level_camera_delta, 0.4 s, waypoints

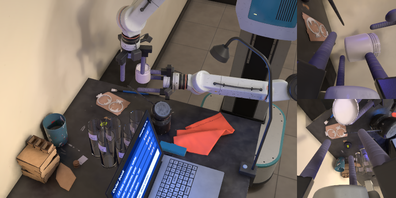R -62 1002 1116, -5 100 3, 100 5 0, 82. L -21 1093 1170, -100 0 8, 0 -100 0, 71. Camera 1964, 1 72 70, 100 -1 0

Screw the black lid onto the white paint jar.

R425595433499445495500 L500500500500500500474
